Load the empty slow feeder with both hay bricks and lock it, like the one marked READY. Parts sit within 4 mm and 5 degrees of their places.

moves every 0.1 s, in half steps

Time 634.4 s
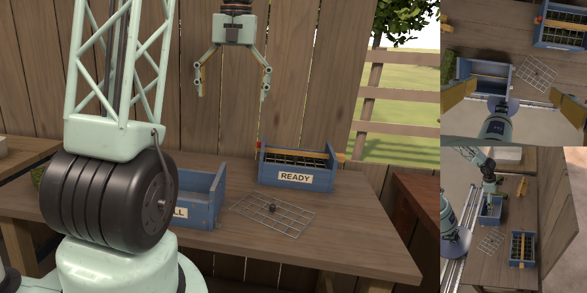C522 R512548479500600500598500481176e482398386

hold
B500503500
B500511500
B500522500
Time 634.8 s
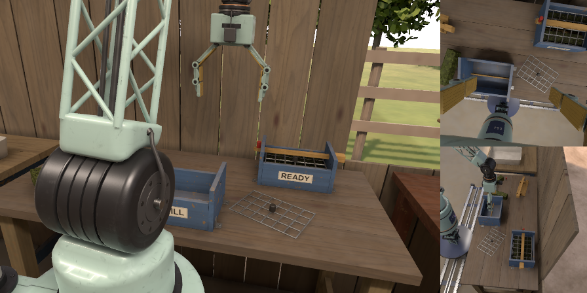C522 R509548480500600500598500481176e480398386

B500533500
B500543500
B500550500
B500556500
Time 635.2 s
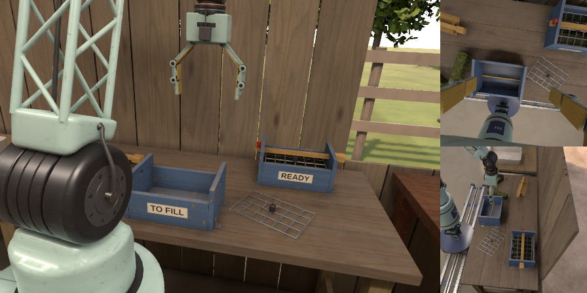C522 R490548483500600500598500481176e463398390

B499560500
B499563500
B500562500
B500560500
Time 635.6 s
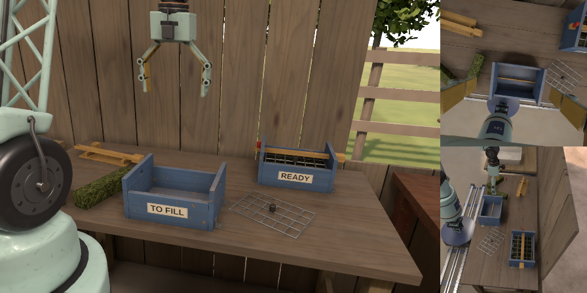C522 R464548488500600500598500481176e437397394

B500557500
B500551500
B500543500
B500534500
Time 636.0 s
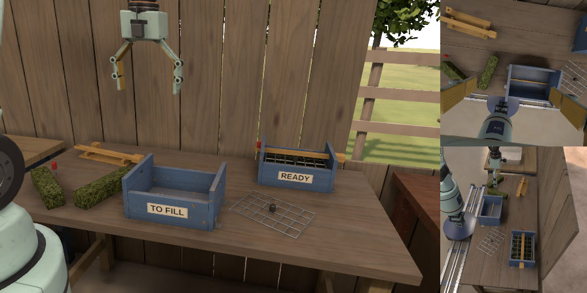C522 R443548492500600500598500481176e415398399

B500524500
B500513500
hold
hold
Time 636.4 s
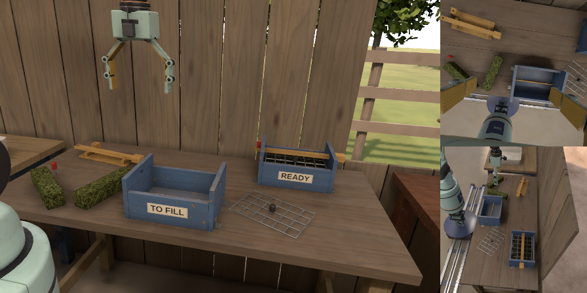C522 R438548493501600500598499481176e408398400

hold
hold
hold
R500504500
R500514500e500514500
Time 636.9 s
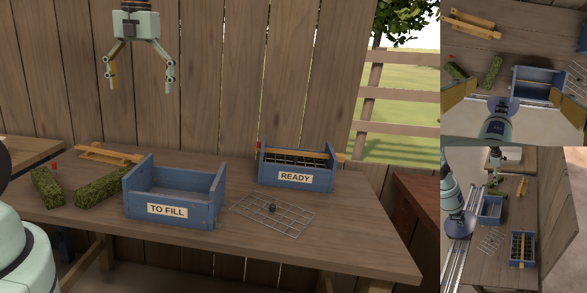C522 R438548493500600500598500481176e408398400

R500530500e500530498
R500544500e500542500
R500552500e500544504
R500550500e500544504
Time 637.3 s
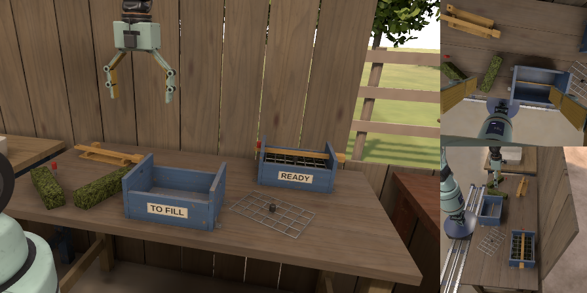C522 R438557493500600500598500481176e408406401

R500544500e500542500
R500540500e500540498
R500540500e500540498
R500540500e500540498
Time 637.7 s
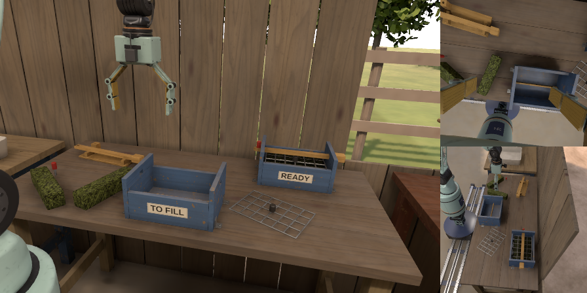C522 R438567493500600500598500481176e408415401

R500534500e498540496
R500524500e497534492
hold
hold
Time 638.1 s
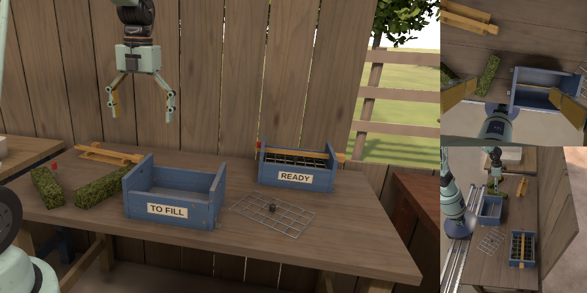C522 R438572493500600500598500481176e408421400

hold
hold
hold
R480510498500494500460
